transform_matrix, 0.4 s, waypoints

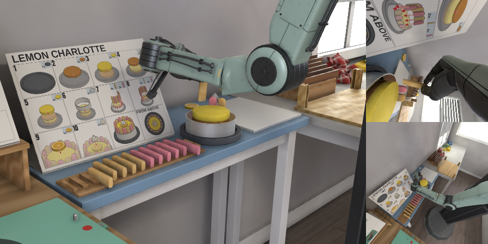R 168 -565 166, -86 -21 -46, 12 -97 21, 0, tips 21 44 148, 22 70 150, 8 54 76, -14 52 67. Base. Camera 590 748 486, -26 -91 -32, -96 27 2
matrix: 0.492 0.119 -0.862 0.168 -0.129 -0.970 -0.208 -0.565 -0.861 0.213 -0.462 0.166; gripper: 0.000; thumb: 0.021 0.044 0.148; index: 0.022 0.070 0.150; middle: 0.008 0.054 0.076; ring: -0.014 0.052 0.067
base: 0.000 0.000 0.000

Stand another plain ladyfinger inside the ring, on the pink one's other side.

matrix: 0.493 0.124 -0.861 0.167 -0.127 -0.969 -0.212 -0.562 -0.861 0.214 -0.461 0.142; thumb: 0.022 0.052 0.145; index: 0.023 0.062 0.147; middle: 0.008 0.053 0.076; ring: -0.014 0.051 0.067
base: 0.001 0.000 -0.001
